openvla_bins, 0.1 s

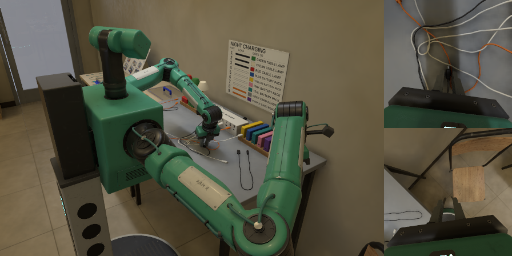R 321 143 845, 25 87 43, -2 45 -89, 25. L 60 80 1403, -15 67 73, 93 -16 33, 19. Base. Camera 723, 1 -89 -45

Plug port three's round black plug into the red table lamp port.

128 128 128 128 128 128 58 128 128 128 128 128 128 0 128 128 128
